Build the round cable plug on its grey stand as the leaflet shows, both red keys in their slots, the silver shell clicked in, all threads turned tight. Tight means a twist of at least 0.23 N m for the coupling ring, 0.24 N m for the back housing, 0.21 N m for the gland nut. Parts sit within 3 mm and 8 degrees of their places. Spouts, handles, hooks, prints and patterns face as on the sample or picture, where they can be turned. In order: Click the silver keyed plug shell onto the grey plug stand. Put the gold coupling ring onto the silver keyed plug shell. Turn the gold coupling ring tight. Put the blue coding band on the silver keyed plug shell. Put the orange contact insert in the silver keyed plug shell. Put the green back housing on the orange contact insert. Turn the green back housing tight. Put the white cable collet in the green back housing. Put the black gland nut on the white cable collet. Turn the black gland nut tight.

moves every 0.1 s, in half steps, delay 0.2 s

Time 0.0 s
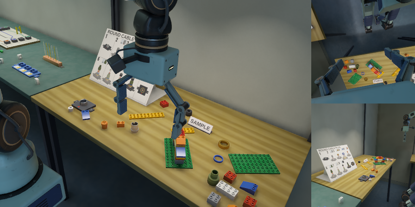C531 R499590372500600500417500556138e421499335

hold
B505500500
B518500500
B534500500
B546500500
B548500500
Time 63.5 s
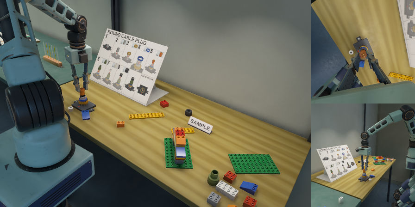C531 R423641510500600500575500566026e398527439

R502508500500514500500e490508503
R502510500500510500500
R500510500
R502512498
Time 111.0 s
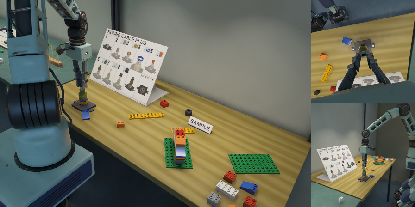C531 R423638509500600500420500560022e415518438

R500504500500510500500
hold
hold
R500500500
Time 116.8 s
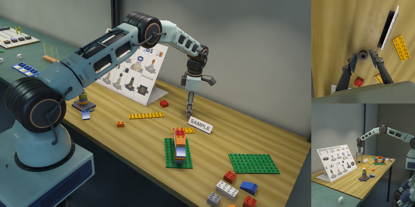C531 R545662502500600500484501401047e492556441

hold
hold
hold
R500500500500500500493
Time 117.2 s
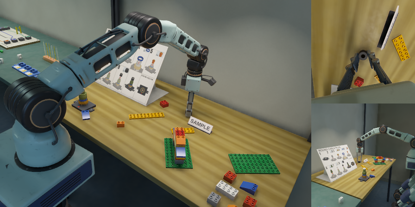C531 R545662502500600500484501401030e492556441

R500500500500500500504
hold
hold
hold
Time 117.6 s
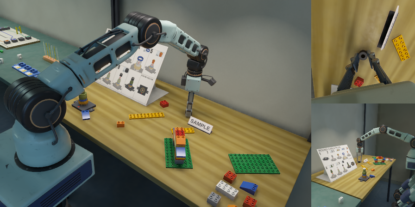C531 R545662502500600500484501401030e492556441

hold
R500484500
R500464500
R500438500
R498422500500498500500e485462494
R490406501500492500500e479452491
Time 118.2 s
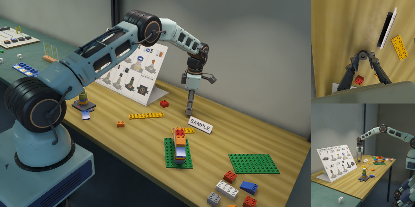C531 R545657502501600501484501401030e491552440

R476402501500482500500e475444487
R451408504500470500500
R429424505498462502500
R412452507498458500500
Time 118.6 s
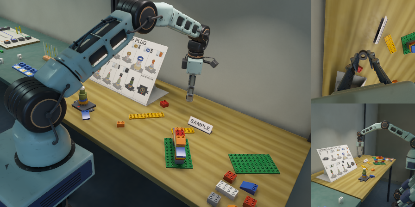C531 R542636502501600501494501400030e485539437

R398474507498458500500
R394490507498458500500
R392496510500456502500
R392500508500456502500
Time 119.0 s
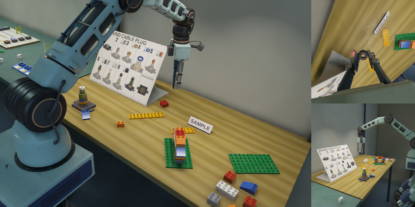C531 R522627503501600501524500403030e474526433

R392500508500458502500
R394500509500458500500
R392502508500458500500
R392500508498458502500
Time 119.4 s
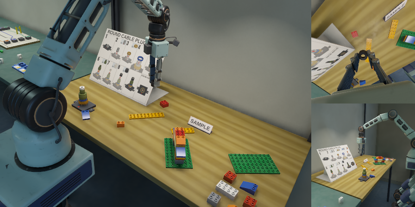C531 R498627505501600501554500416030e466518430

R394500509498458502500
R396500509500458500500
R392500508500458500500e462486501
R390500508500458502500
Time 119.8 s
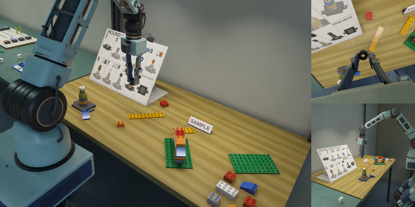C531 R475627506501600500578500438030e458515429

R392500508500456502500
R394500507500458500500
R394502507500458500500
R396504509500458502500
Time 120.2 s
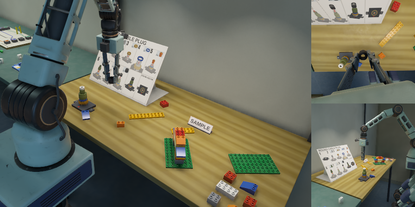C531 R451627507501600500594500466030e451513430

R402508510500458502500
R414518507500456502500
R433524505500458500500
R463530503500468500500e509518521
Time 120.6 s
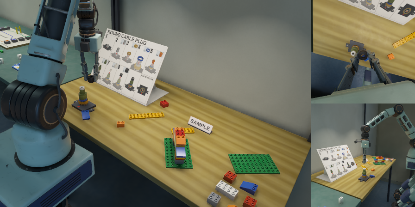C531 R427629509500600500600500502030e446515434

R488528502502478502500e524518515
R502518500e521512509
R502506500500496500500e508504503
hold
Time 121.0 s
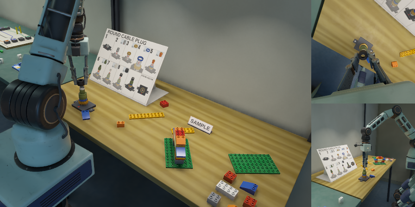C531 R422635509500600500598500520030e449518438

hold
hold
R500504500
R500508500500502500500e512506504
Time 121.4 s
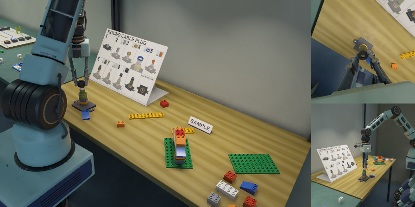C531 R422635509500600500598500520030e449518438

R500510500500512500500e515508506
R502510500500524500500e505506505
R500510500500528500500
R498512500500530500500
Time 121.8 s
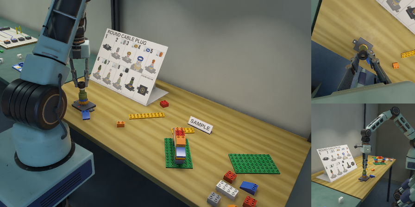C531 R422637509500600500599500511030e451520439

R500510500500530500500
R502510500500528500500
R500510500500528500500
R500510500500528500500
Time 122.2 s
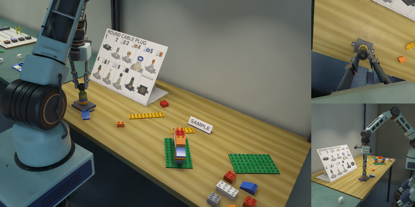C531 R422639509500600500599500487030e449520440

R500506500500518500500
hold
hold
R498504500500526500500
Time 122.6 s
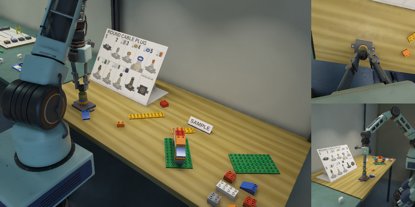C531 R422640509500600500597500476030e448520441

R498504500500558500500
R500504500500584500500
R500504500500600500500
R500502500500606500500
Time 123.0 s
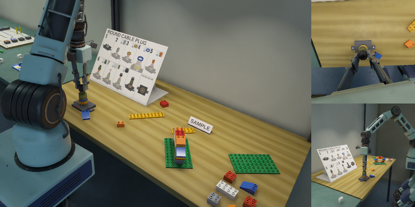C531 R422640509500600500581500441030e445519440

R500502500500608500500
R500502500500610500500
R500502500500608500500
R500504500500608500500
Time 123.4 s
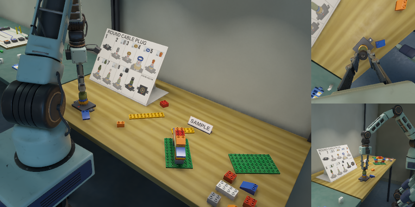C531 R423640509500600501504501400030e438517439

R500504500500608500500e462498499
R502504500500610500500
R502504500500610500500
R502504500500608500500
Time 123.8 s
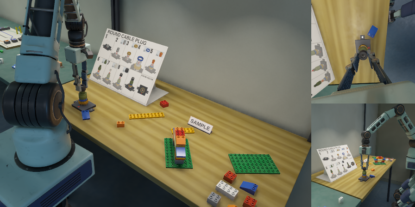C531 R423640509500600501437501422030e431517439

R502504500500602500500
R500504500500578500500
R500504500500552500500
R500504500500538502500
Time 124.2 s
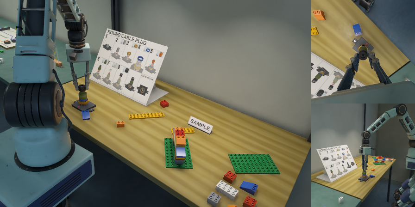C531 R423640509501600501401501483030e425517439

R500504500500536502500
R500504498500534500500
R500504498500540500500
R500504498500566502500
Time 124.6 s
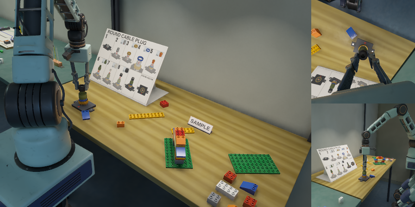C531 R423640509501600501401501511030e423517438

R500504498500592502500e467508502
R500504498498606500500
R500504498498610500500
R500506498500608500500
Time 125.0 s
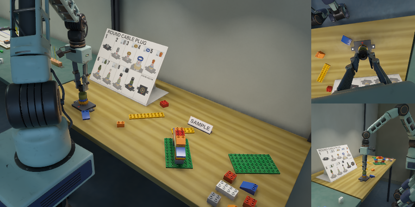C531 R423640509501600500426500567030e416518438

R500506498500608500500
R500506498498608500500
R498506498498610500500
R498506498500610500500
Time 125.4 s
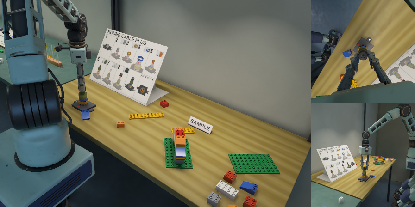C531 R423640509500600501508499600030e410520438

R498506498500608500500
R498506500498606502500e459522505
R498506500498610502500
R498506500498610500500
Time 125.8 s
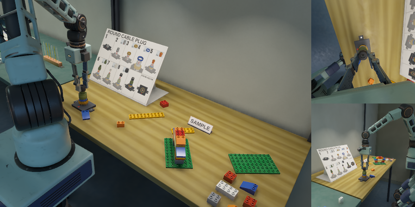C531 R423640509500600501571499571030e402523438

R498506500498602500500
R498506500498564500500
hold
hold
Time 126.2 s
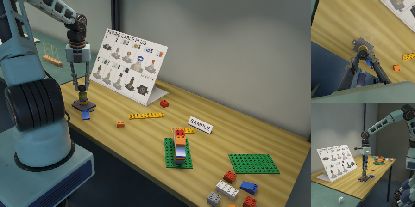C531 R423640509501600501600499510030e395527438

R500506500500500502500
hold
hold
R500500500500500500500
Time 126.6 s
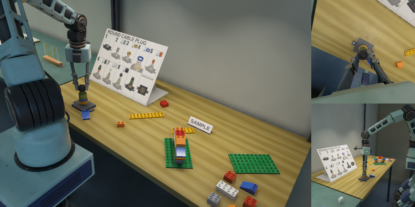C531 R423640509500600501600500508030e395527438

hold
hold
hold
R500504500500496500510
R500506500500488500500
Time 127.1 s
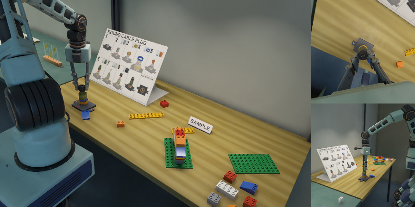C531 R423640509500600501600500508030e395527438

R500504500500472500500
R500500500500452500500
R500500500500422500500
R500500500500396500500
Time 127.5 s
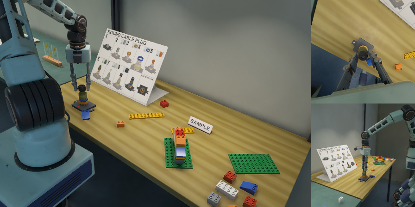C531 R423640509500600501597499523040e397526438

R500500500500386500500
R500498500500382500500
R500498500500384500500
R500498500500382502500
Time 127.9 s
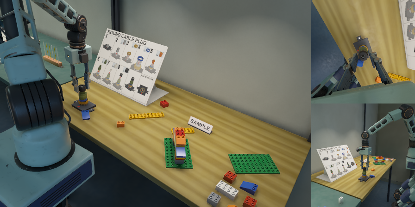C531 R423641509501600500545499589040e405522438

R500500500500382502500
R500500500502382500500e532490500
R500500500502382500500
R500500500500382500500
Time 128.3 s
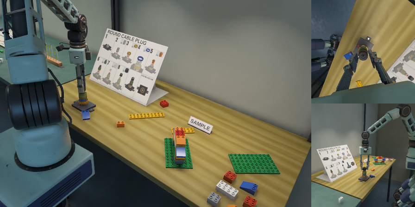C531 R423641509500600500469500595040e413519438

R500500500500384500500
R498500500500382500500
R500498500500384500500
R502498500500386500500
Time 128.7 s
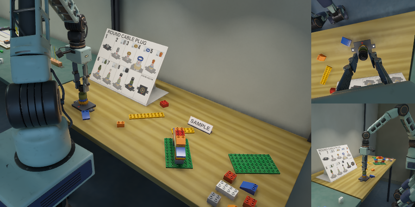C531 R423641509500600500407500536040e421518439

R500500500500384500500
R500502500500382500500
R500500500500382500500e528500502
R500500500500382500500
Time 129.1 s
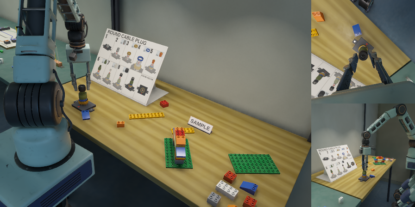C531 R423640509501600500412501452040e429517439

R498500500500382500500
R500500500500382500500
R502500500500382500500
R500500498500384500500
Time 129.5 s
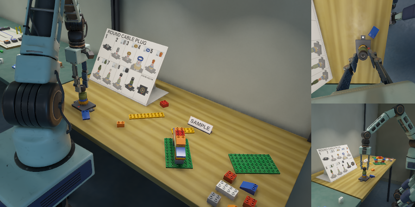C531 R423640509500600501482501402040e436517439

R500500500500384500500
R500500500500384500500
R500500500500382500500
R500500500500384500500e530508504
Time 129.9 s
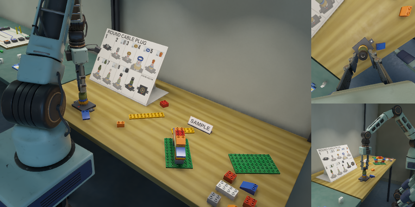C531 R423640509500600501565500424040e444519440

R500500500500382500500
R500500500500392500500
R500500500500434500500
R500500500500476500500
